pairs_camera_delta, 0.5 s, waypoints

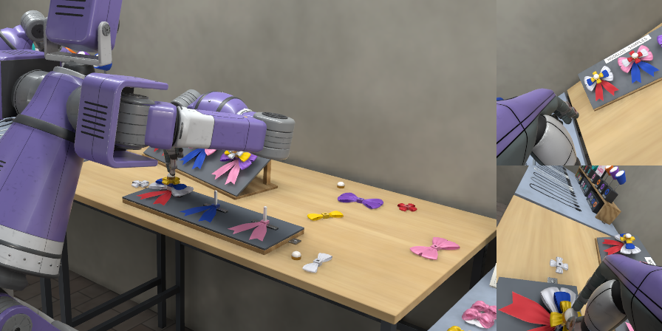R -208 9 1848, -3 95 32, -36 -31 88, 3, tips 15 32 124, 16 58 126, 6 43 74, -10 40 66. L -497 -209 1967, -3 95 32, -62 23 -75, 96, tips 15 12 123, 21 -106 124, 4 -106 125, -13 -107 122. Base. Camera 690, 3 -95 -32

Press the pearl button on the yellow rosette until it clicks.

R: position x=+0 y=+17 z=+4 grip=-3 thumb thumb_x=+0 thumb_y=+7 thumb_z=-2 index index_x=+1 index_y=-10 index_z=-3 middle middle_x=+0 middle_y=+0 middle_z=-2 ring ring_x=+0 ring_y=+0 ring_z=-2 | L: position x=+0 y=+0 z=+0
